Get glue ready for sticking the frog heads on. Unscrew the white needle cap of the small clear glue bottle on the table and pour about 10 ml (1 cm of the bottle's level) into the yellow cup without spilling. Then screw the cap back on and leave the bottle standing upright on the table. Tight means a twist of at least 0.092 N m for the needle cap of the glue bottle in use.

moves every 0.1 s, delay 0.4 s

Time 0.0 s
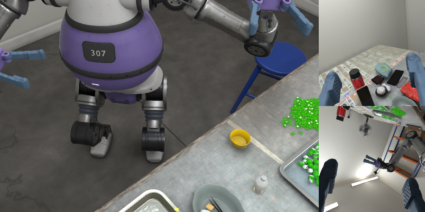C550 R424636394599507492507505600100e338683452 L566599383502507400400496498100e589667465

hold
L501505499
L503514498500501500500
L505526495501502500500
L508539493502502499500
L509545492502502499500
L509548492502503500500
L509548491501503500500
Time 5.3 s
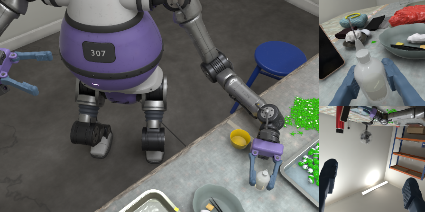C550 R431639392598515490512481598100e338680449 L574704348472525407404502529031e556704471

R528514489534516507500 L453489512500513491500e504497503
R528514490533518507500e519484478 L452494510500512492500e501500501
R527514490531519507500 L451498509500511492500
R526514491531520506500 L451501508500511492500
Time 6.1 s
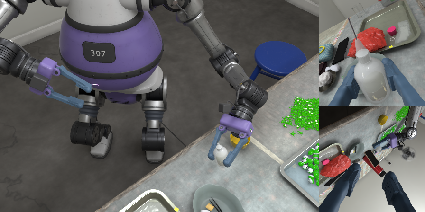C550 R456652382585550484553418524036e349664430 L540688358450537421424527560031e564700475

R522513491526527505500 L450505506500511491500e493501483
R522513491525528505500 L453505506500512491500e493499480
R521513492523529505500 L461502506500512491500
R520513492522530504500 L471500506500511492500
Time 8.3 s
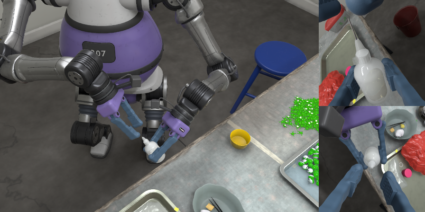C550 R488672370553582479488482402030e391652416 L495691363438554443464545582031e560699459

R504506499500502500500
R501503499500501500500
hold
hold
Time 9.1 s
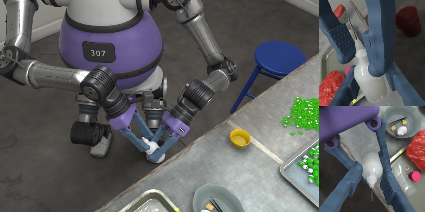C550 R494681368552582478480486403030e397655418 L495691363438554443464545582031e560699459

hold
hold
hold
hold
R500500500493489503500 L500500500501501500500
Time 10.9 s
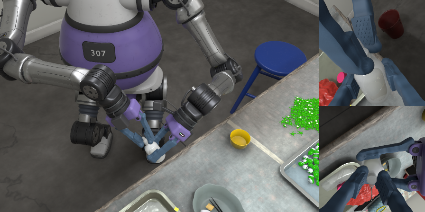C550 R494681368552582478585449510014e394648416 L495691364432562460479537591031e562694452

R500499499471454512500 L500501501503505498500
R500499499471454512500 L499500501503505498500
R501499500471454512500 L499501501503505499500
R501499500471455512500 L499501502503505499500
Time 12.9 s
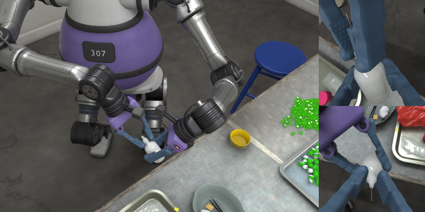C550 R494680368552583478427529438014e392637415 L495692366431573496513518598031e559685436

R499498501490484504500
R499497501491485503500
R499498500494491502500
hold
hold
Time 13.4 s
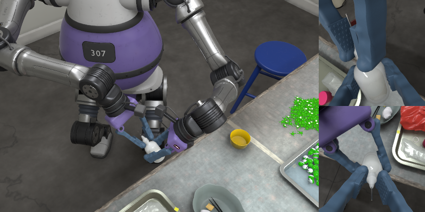C550 R494680368552583478434522429014e392637414 L495692366431572496513517598031e560685436

hold
R497496501
R495492503 L501499500
R494490503 L505498500499499499500
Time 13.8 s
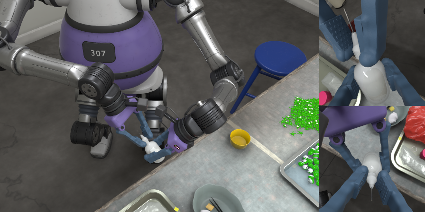C550 R493680368552582478444513418014e392637414 L495692366431572496513517598031e560685436

R494490503 L512498500498498498500
R495492502 L523497501497497498500e511499510
R497495501 L532497503496496497500
L540499506496495496500
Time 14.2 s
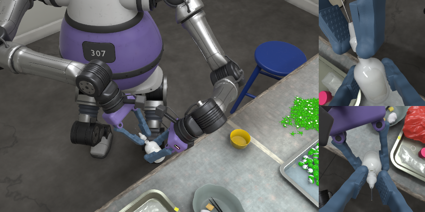C550 R492677369552582477444513418014e390636414 L495692366431572496513517598031e560685436

L545500509496495496500
R500500500 L547501512496495497500
L547502513496496497500e524493531
L547503513496496496500e520494531
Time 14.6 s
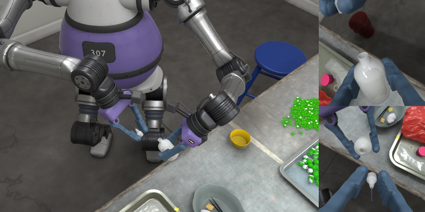C550 R490674370552582478444513418014e388634414 L507690367435575488508522597031e565684441

L546504513496496496500e518493532
L545505514497496497500e516494532
L545506515497496497500e512496532
L546508515496495496500e508499531
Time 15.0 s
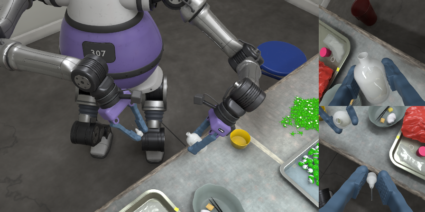C550 R490675370552582478444513418014e388634414 L528691373440577478502529596031e577681454

L545509515496495496500e504502530
L544511515496495496500e500505527
L544512515496494496500e497507526
L542516514495493495500e494510526
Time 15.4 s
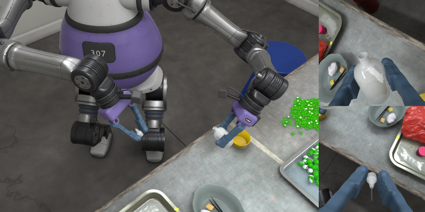C550 R490674370552582478444513418014e388634414 L548693379445578470497535594031e584678469

L536518512494493495500e491512524
L523516508495494496500e491511518
L511512504497496496500e493508511
L503506501
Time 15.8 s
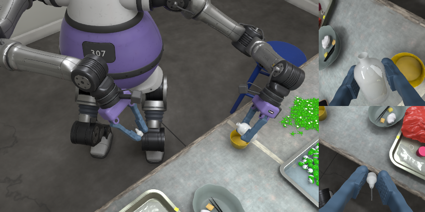C550 R490674370552582478444513418014e388634414 L568698386453579460492542591031e584680482

L500502500500499500500
hold
hold
hold
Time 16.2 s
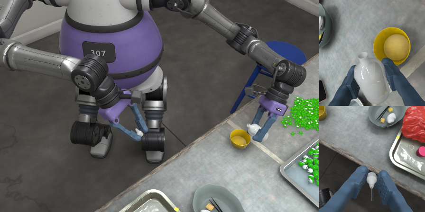C550 R490674370552582478444513418014e388634414 L577704389461578451488548587031e580685490

hold
hold
L501500499499500496500
L503499499497500492500
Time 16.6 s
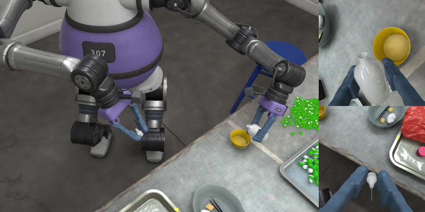C550 R490674370552582478444513418014e388634414 L577704389461578451487548587031e580685490

L504499499496500488500
L505500499496500484500
L505500499496500483500
L504500499495500483500
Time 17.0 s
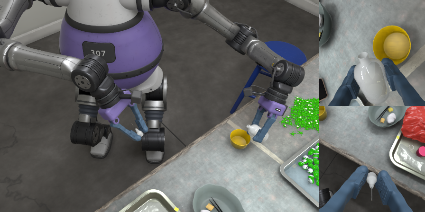C550 R490675370552582478444513418014e388634414 L577704389465579450489549586031e580685490

L504501499495500483500
L503501499495500483500
L503501499495500484500
L503502500496500484500
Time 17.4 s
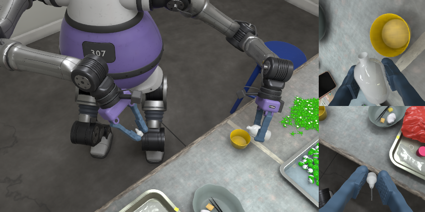C550 R490674370552582478444513418014e388634414 L579704388484582445502556583031e580684494

L501501500496500486500
L501500500497499489500
L501500500498500493500
L500500500499500496500
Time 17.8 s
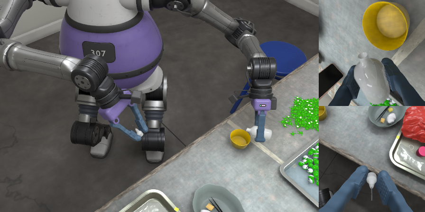C550 R490674370552582478444513418014e388634414 L581704388505579439517559579031e580684498

hold
hold
hold
hold
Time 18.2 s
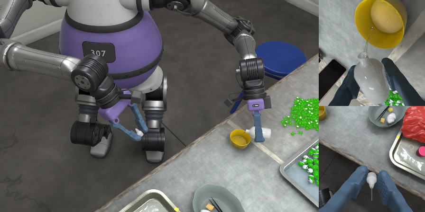C550 R490674370552582478444513418014e388634414 L581704388517575436526559577031e579684500

hold
hold
hold
hold
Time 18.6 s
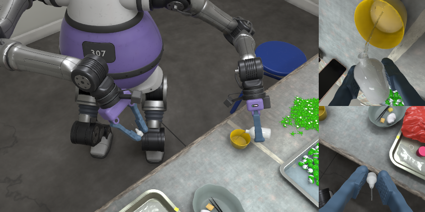C550 R490674370552582478444513418014e388634414 L581704388517575436526559577031e579684500

hold
hold
hold
hold
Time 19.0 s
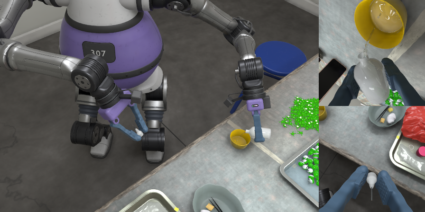C550 R490674370552582478444513418014e388634414 L581704388517575436526559577031e579684500

hold
hold
hold
hold
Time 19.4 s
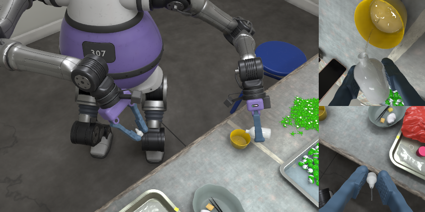C550 R490674370552582478444513418014e388634414 L581704388517575436526559577031e579684500

hold
hold
hold
hold
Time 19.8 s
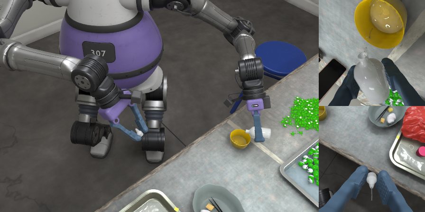C550 R490674370552582478444513418014e388634414 L581704388517575436526559577031e579684500

hold
hold
hold
hold
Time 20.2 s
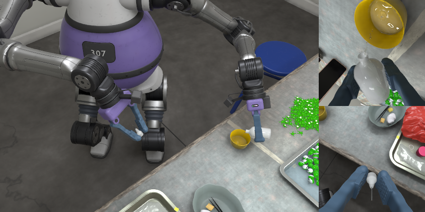C550 R490674370552582478444513418014e388634414 L581704388517575436526559577031e579684500

hold
hold
hold
hold
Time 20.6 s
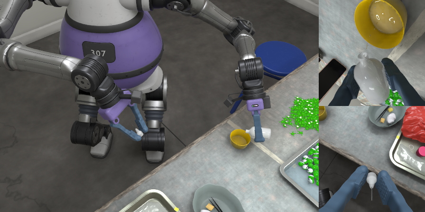C550 R490674370552582478444513418014e388634414 L581704388517575436526559577031e579684500

hold
hold
hold
L500500500500500501500
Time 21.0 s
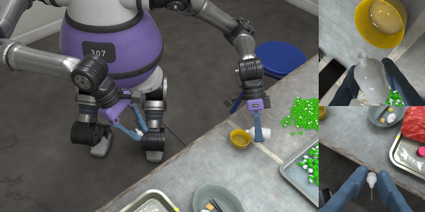C550 R490674370552582478444513418014e388634414 L581704388517575436526559577031e579684500

L499500500502500508500e500501496
L498499500504500516500
L497498501506501522500
L496498501507501525500
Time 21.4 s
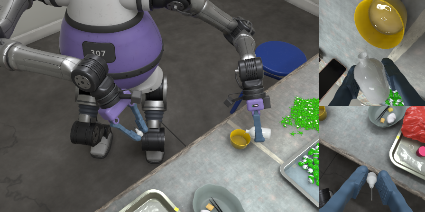C550 R490674370552582478444513418014e388634414 L581704388517575436526559577031e579684500

L494499501508500526500e502501486
L493499502508500527500
L492500502507500527500
L492500502507500527500
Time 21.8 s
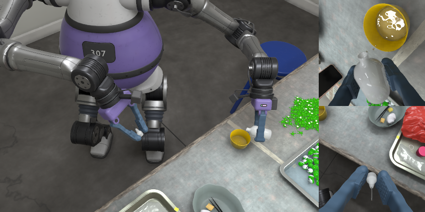C550 R490674370552582478444513418014e388634414 L580704388496581442510558581031e580684497

L492499502507500526500
L492498502507500523500
L493499502505500517500
L495500502503500511500
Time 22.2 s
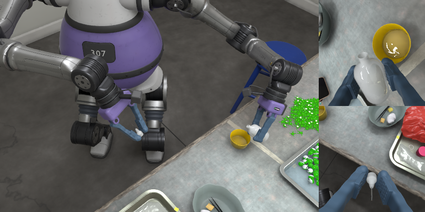C550 R490674370552582478444513418014e388634414 L577704389462578451488549587031e580684492

L498500501501500506500
hold
hold
hold
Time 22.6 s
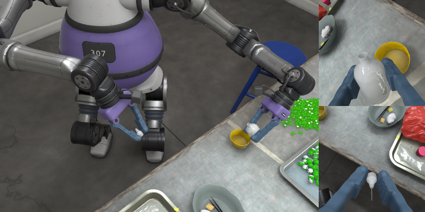C550 R490674370552582478444513418014e388634414 L574703390439567457474535590031e580685487

hold
L500500500
hold
hold
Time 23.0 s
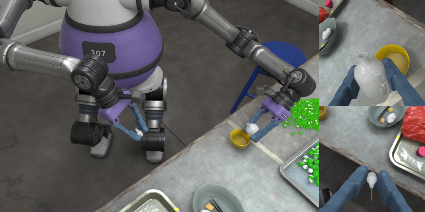C550 R490674370552582478444513418014e388634414 L573703390437565457473534590031e579686486

L501500500500500496500
L503500499498500492500
L505501499497500488500
L506501499496500485500e500500506
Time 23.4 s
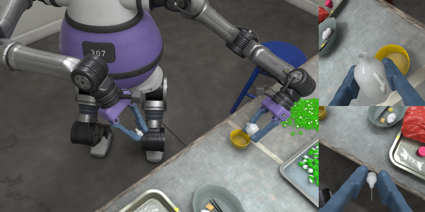C550 R490674370552582478444513418014e388634414 L573703390437565457473534590031e579686486

L505501499495500484500
L505501499495500484500
L505500498495500484500
L505499498495501484500
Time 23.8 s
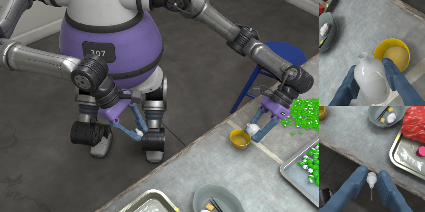C550 R490674370552582478444513418014e388634414 L575704390447572455479540589031e580685488

L505499499496500483500
L505499499496500483500
L504500499495500484500
L504501499495500484500
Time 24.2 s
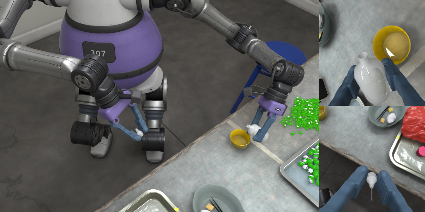C550 R490674370552582478444513418014e388634414 L577704389466579449490551586031e580685491

L503501500496500484500
L503501500496500484500
L503502499495500484500
L502502499496500485500
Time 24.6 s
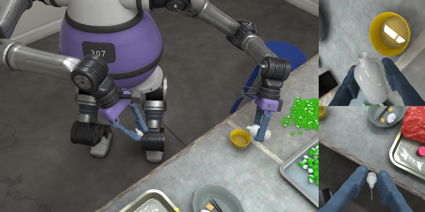C550 R490674370552582478444513418014e388634414 L579704389487582444504557582031e581683495

L501501500497500487500
L501500500497500490500e495504504
L500500500498500493500
L500500499498500496500
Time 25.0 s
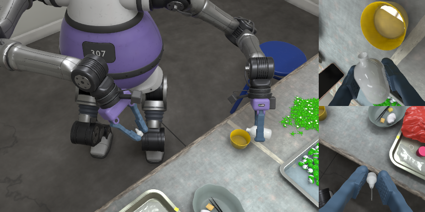C550 R490674370552582478444513418014e388634414 L581704388507579439519559578031e580683499

L500500500499500498500
hold
hold
hold
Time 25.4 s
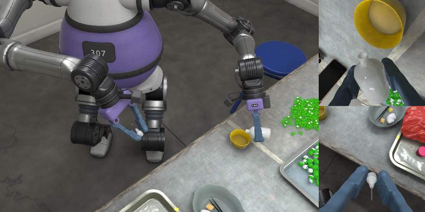C550 R490674370552582478444513418014e388634414 L581704388518575436527559576031e579684500

hold
hold
hold
hold
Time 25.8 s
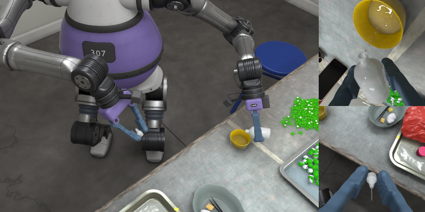C550 R490675370552582478444513418014e388634414 L581704388518574436528559576031e578684501

hold
L500500500501500501500
L500500500503500508500
L499499500504500516500
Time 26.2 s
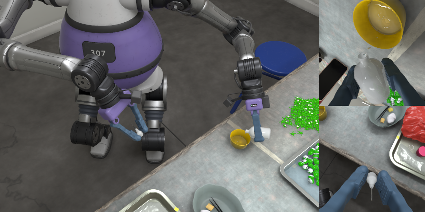C550 R490674370552582478444513418014e388634414 L581704388518574436528559576031e578684501

L497498501506500522500
L495498501507500526500
L494499501508500528500
L494499502508500528500e500503486
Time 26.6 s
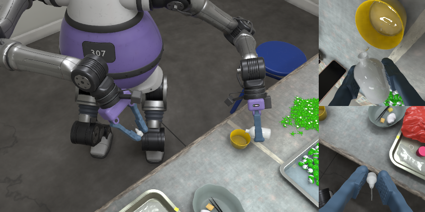C550 R490674370552582478444513418014e388634414 L581704388512577438523559577031e579684500

L493500503507500527500
L492501502507500527500
L491500502507500526500
L491498502507500524500
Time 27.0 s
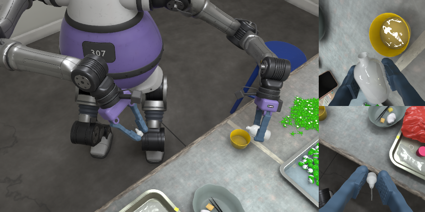C550 R490674370552582478444513418014e388634414 L578704389479582446499555584031e581683495

L493498502505500518500
L496499501503500511500
L498500501502500505500
hold
